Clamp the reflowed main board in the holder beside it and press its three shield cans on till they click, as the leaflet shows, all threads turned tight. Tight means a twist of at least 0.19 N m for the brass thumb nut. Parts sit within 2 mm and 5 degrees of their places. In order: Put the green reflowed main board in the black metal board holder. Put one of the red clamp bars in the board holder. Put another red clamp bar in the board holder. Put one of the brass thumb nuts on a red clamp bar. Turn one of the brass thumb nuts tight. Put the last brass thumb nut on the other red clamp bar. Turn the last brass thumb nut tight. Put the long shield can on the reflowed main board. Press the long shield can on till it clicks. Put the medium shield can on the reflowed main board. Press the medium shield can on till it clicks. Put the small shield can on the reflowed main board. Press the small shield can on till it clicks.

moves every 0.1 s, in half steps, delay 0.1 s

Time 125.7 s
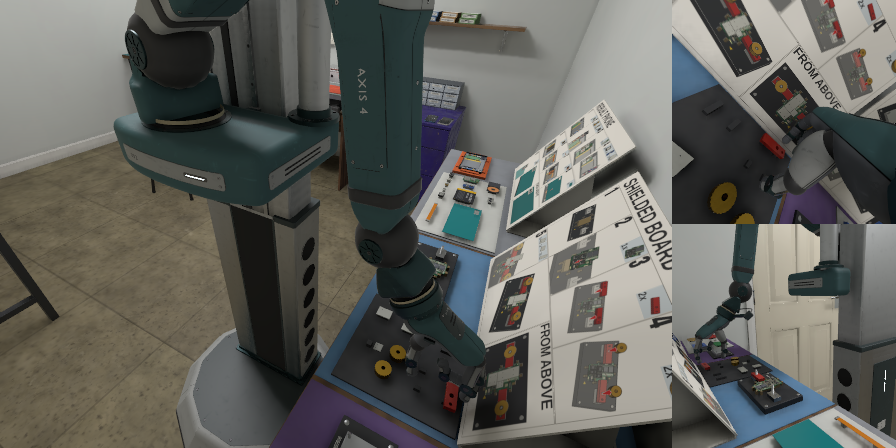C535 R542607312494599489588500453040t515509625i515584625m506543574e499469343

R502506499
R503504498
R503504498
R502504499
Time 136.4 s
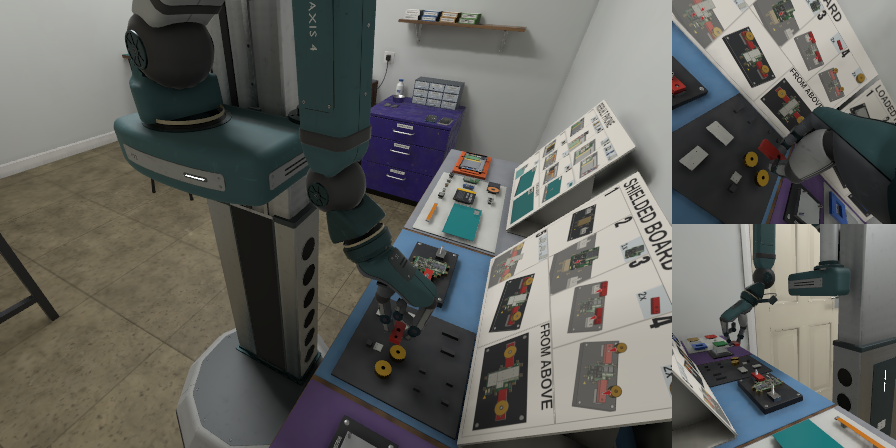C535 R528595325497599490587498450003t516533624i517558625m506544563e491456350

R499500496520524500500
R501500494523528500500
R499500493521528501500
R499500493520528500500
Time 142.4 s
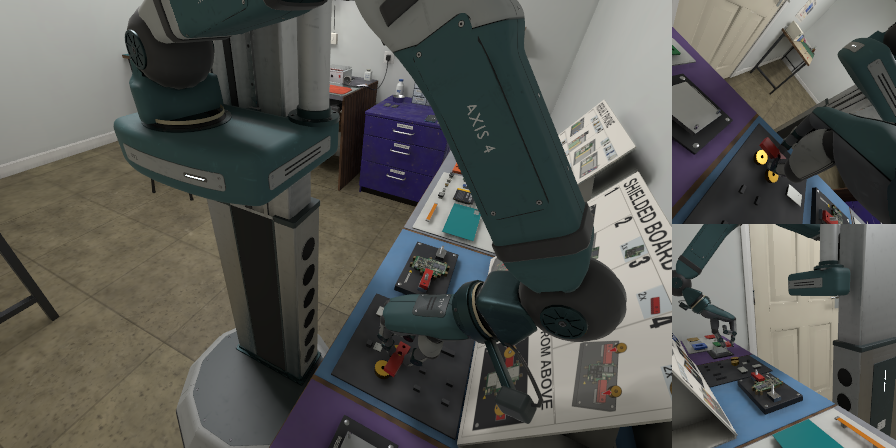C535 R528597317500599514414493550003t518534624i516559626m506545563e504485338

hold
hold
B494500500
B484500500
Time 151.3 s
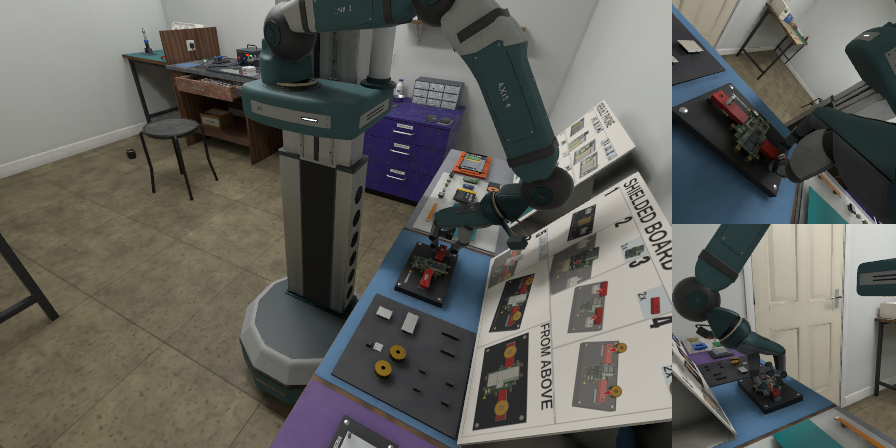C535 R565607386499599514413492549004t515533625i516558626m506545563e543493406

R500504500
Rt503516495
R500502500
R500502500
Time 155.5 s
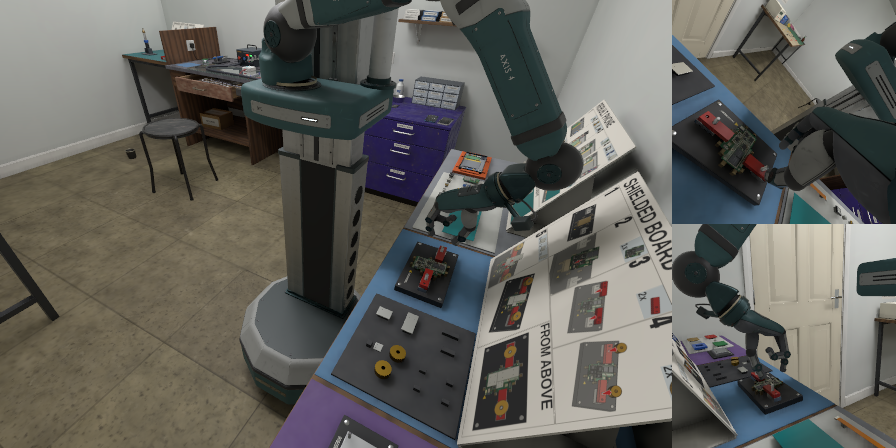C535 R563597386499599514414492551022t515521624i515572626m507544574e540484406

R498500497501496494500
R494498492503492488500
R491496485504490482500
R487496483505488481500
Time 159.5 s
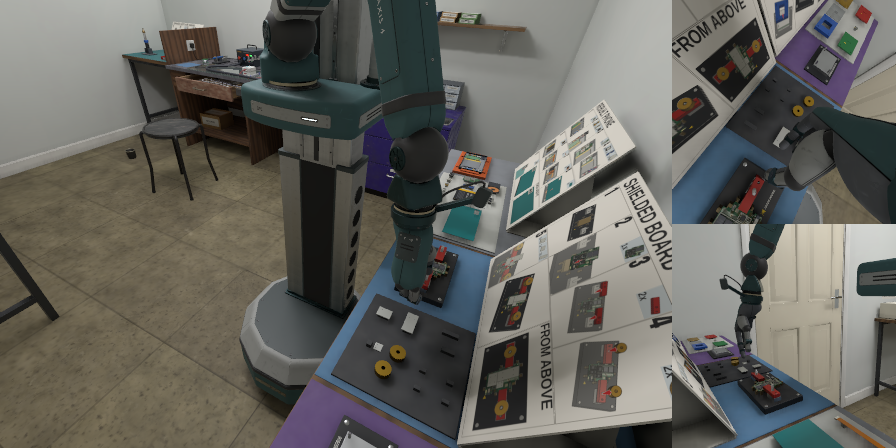C535 R542596349539584537461552424022t515521624i515572626m507544574e509463395

R491502482484476499500
R491502482484476499500
R491502482486478501500
R491504482486478501500
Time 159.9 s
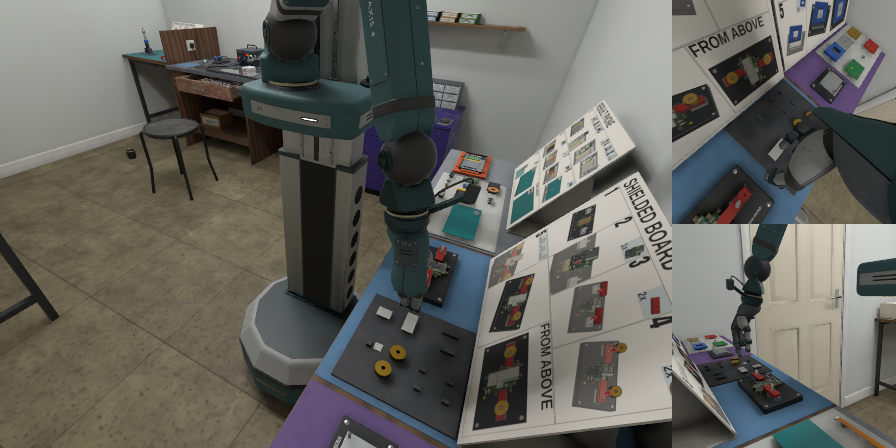C535 R540597345533588534475543413022t515521624i515572626m507544574e507464394

R489504483484476502500
R489504483484476502500
R491504485482476503500
R491504485482478503500
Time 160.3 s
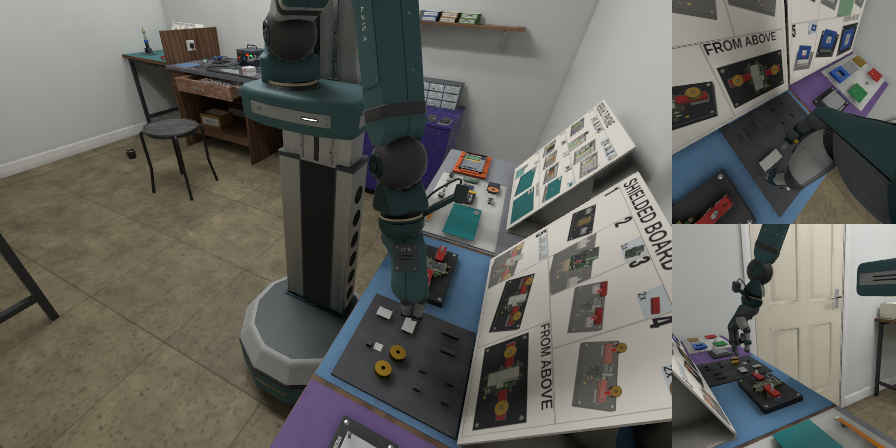C535 R538598341527592530488534407022t515521624i515572626m507544574e506464393

R491502485484478505500
R491502482484478505500
R491504482482478506500
R492504483482478506500
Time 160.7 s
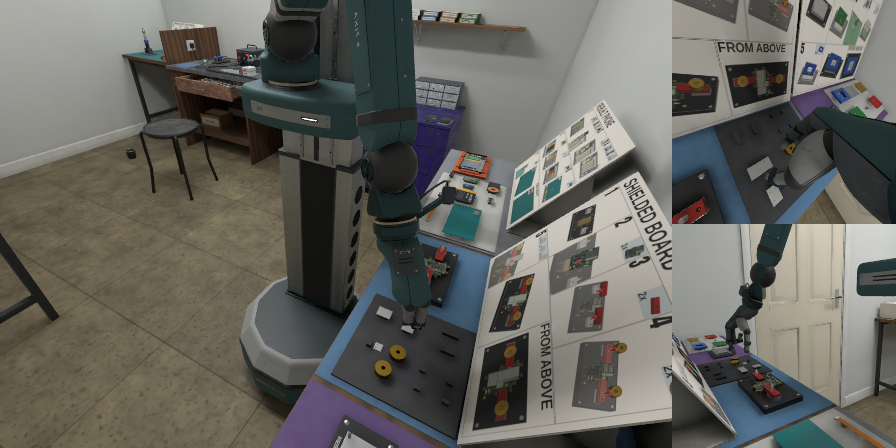C535 R536599337518596521505520402022t515521624i515572626m507544574e505465392

R492504486483478508500
R491506485483478508500
R491506485482478509500
R491506485482480509500
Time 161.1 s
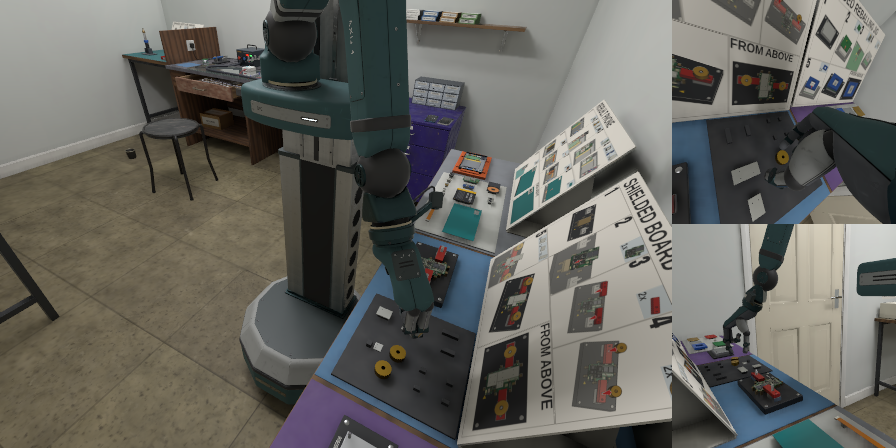C535 R534600333510599511521509403022t515521624i515572626m507544574e505467390

R492506486483482508500
R493506488485484507500
R494504492488486507500
R495502494492490506500
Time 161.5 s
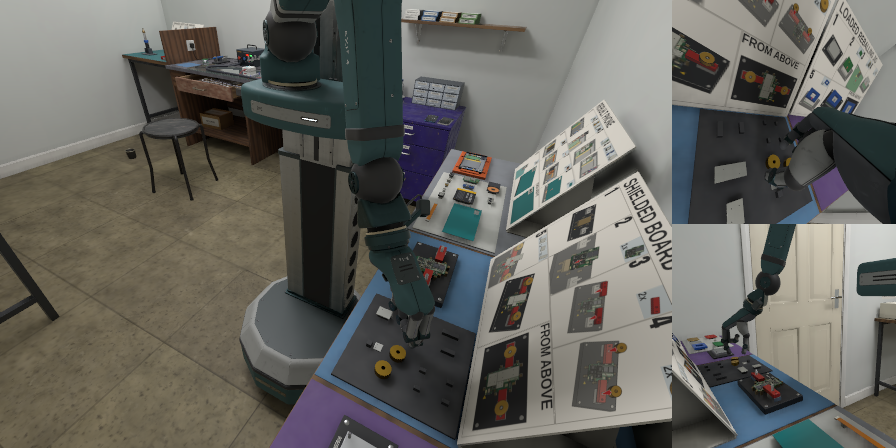C535 R532601330504600501532500405022t515521624i515572626m507544574e504468389

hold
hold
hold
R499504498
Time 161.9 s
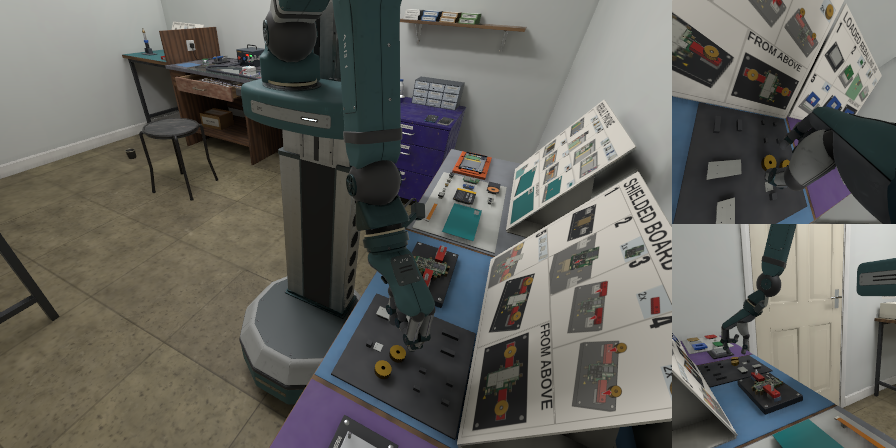C535 R531601329501600498536498407022t515521624i515572626m507544574e504469389

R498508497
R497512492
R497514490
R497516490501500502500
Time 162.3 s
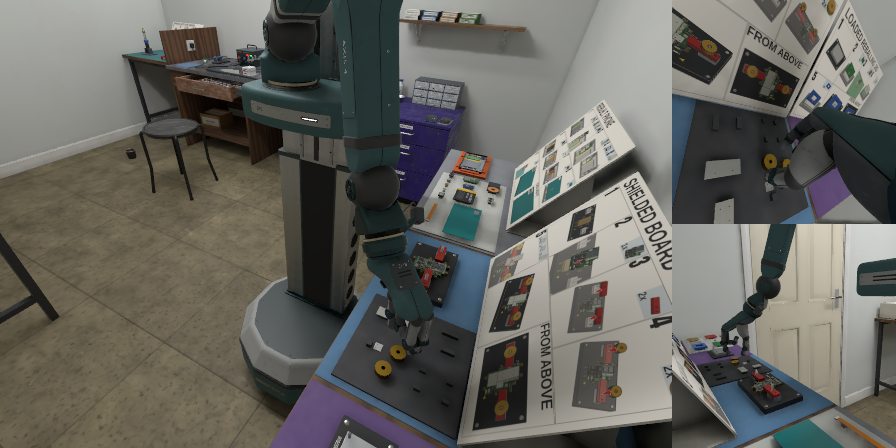C535 R531604328501600498536498407022t515521624i515572626m507544574e504471387

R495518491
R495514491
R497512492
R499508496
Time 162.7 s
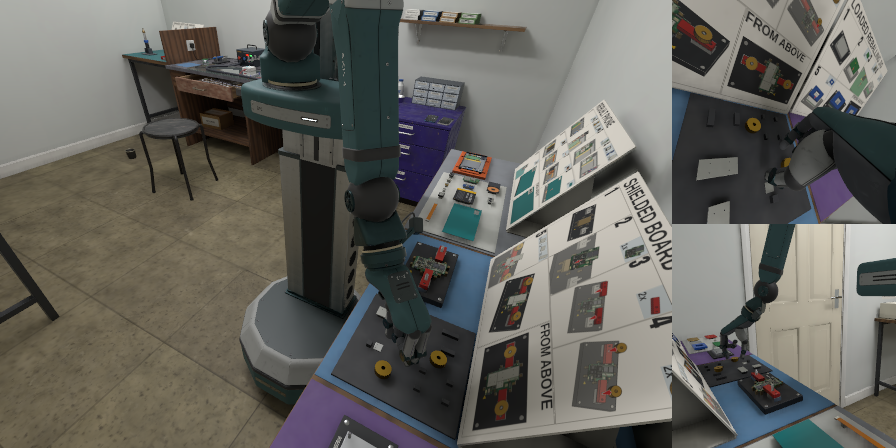C535 R530607326500600498536498407022t515521624i515572626m507544574e504474386

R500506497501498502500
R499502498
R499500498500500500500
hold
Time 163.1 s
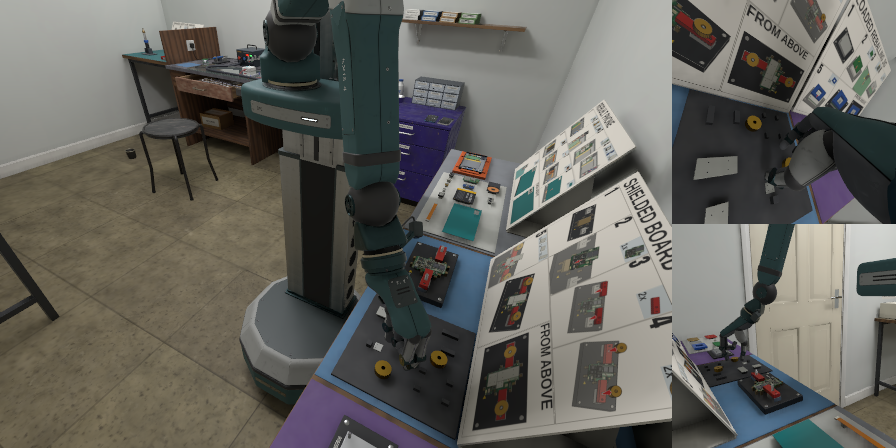C535 R530608325499600499536499407022t515521624i515572626m507544574e504475385

hold
R506496501
R510492500500498500500
R519488498500496500500
R523486497500496500500
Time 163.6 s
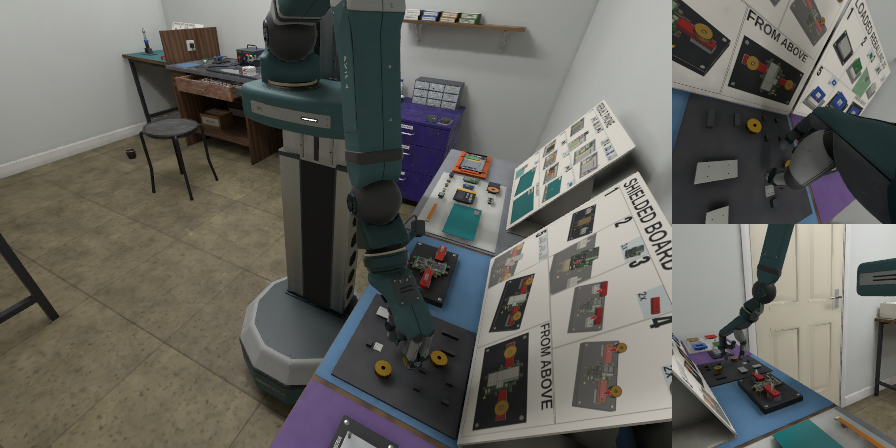C535 R532606325499600499537499407022t515521624i515572626m507544574e505474386

R528492496500496500500
R530498497500496500500
R532500498500496500500
R532500498500496500500
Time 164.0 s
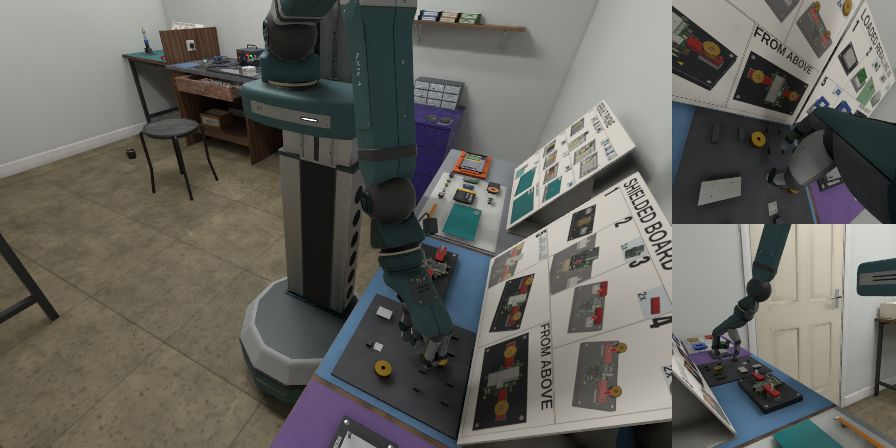C535 R538605324499600499540499408022t515521624i515572626m507544574e507474387

R532500498500496500500
R532500498499496498500
R526504500499496498500
R518506501
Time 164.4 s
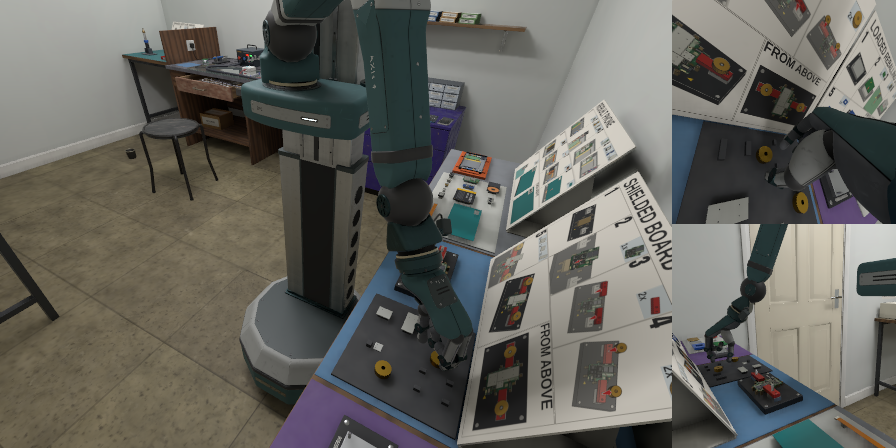C535 R545606324500600498543499410022t515521624i515572626m507544574e511476387

R513504500500498500500
R508504501
hold
hold
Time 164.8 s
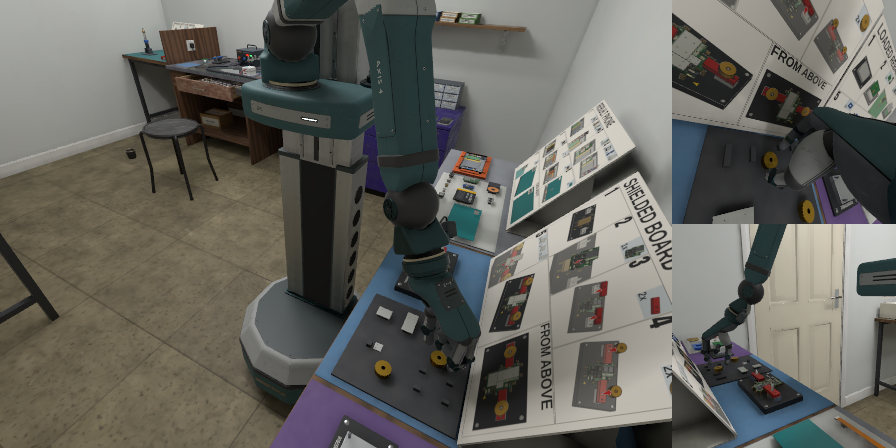C535 R546607324500600499544499410022t515521624i515572626m507544574e512477387

R500500500
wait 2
R502502499
R503506500
R503508500
R502508499500500500500
R500508500
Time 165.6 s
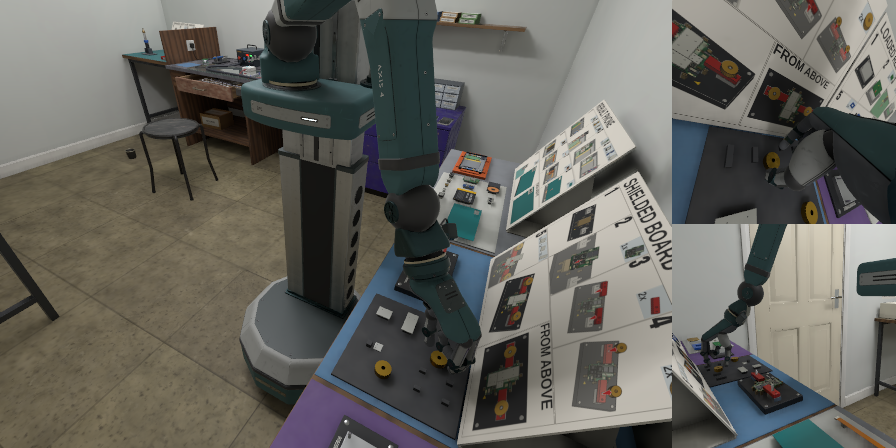C535 R547608324500600499544499410022t515521624i515572626m507544574e512478387

R500508500
R500508500
R500508500
R500508500
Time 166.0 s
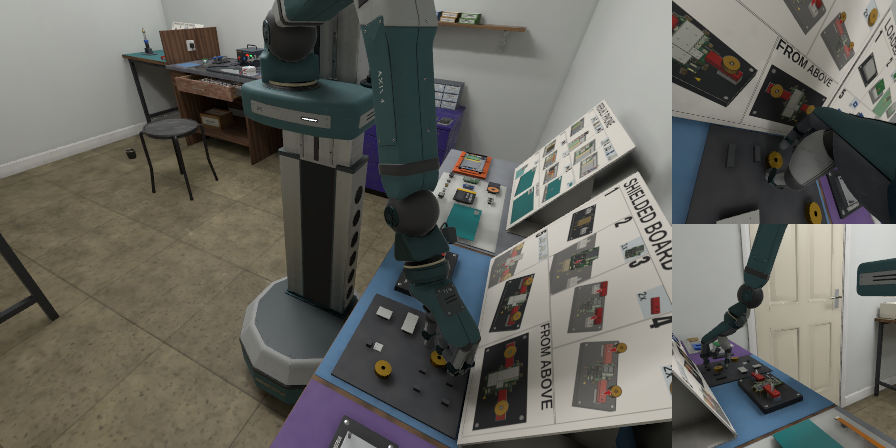C535 R547610324500600499544499410022t515521624i515572626m507544574e512480386

hold
R498502501
R498502501
R500502500
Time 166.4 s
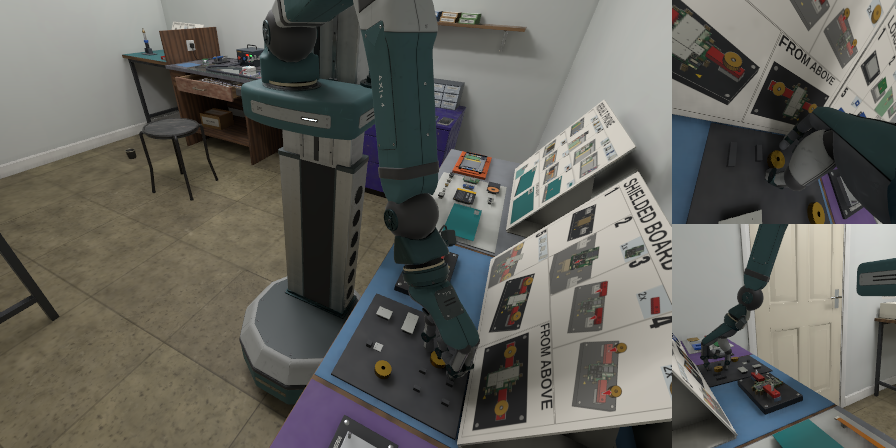C535 R547611324500600499544499410022t515521624i515572626m507544574e513481386

R500502500
hold
R500500500
hold
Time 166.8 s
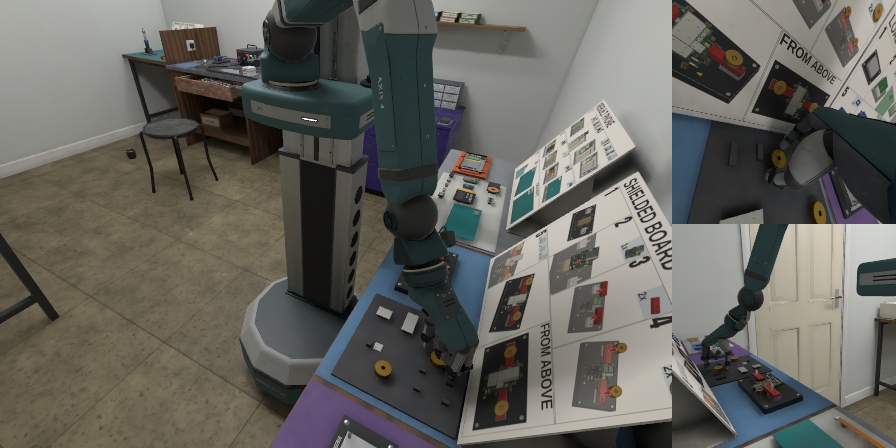C535 R547611324500600499544499410022t515521624i515572626m507544574e513481386

hold
Rt501507500i500493500
hold
Ri500493500
Rt500505500i500493500
Rt499500500i501493500
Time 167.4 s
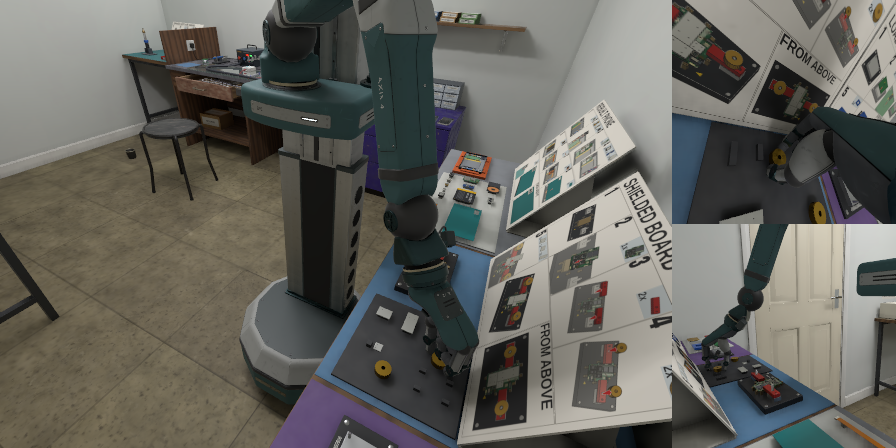C535 R547611324500600499544499410013t515527625i515565626m507544574e513481386

Rt500503499i501495498
Rt500508498i501492497m500500498
Rt501513496i501491496m500500497
hold
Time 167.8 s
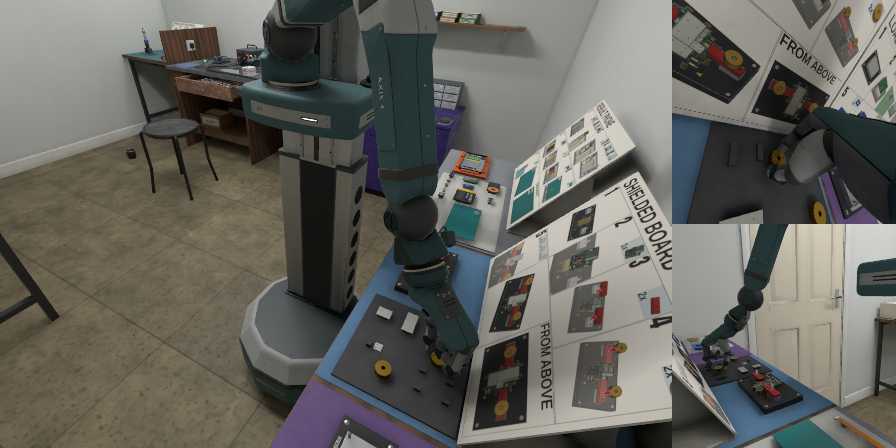C535 R547611324500600499544499410012t515527625i515562625m507544573e513481386

Rt502512497i502490497m500500497
Rm500500497
Rm500500497
hold
